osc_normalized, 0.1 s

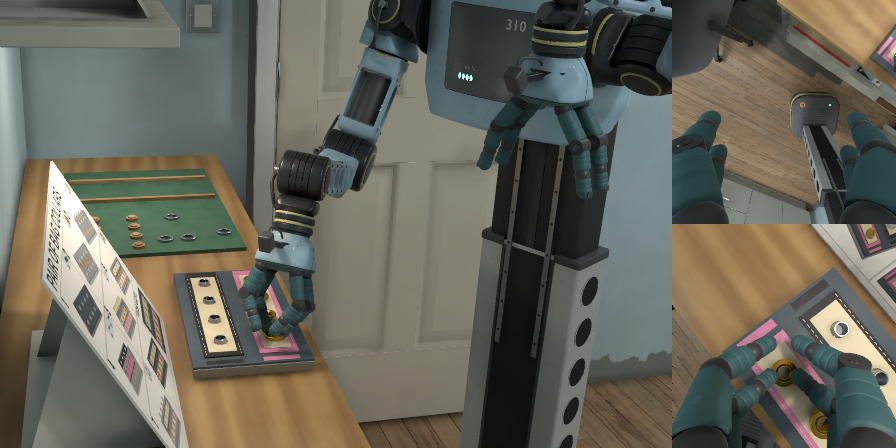R 528 -55 911, 40 16 -90, 37 -93 0, 12, tips 19 -14 131, 19 14 131, -19 15 131, -19 -15 131. L 430 290 1210, 0 0 -100, 0 -100 0, 112, tips 19 66 131, 19 -66 131, -19 -66 131, -19 66 131. Base. Camera 1326 814 1494, -68 -65 -34, -70 71 5

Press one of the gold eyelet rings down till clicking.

[-0.001, 0.000, -0.018, 0.000, 0.000, 0.000, 0.78, 0.000, 0.000, 0.000, 0.000, 0.000, 0.000, 0.000, 0.000, 0.000, 0.000, 0.000, 0.000, 0.000, 0.000, 0.000, 0.000, 0.000, 0.000, -1.00, 0.000, 0.000, 0.000, 0.000, 0.000, 0.000, 0.000, 0.000, 0.000, 0.000, 0.000, 0.000, 0.000, 0.000, 0.000]
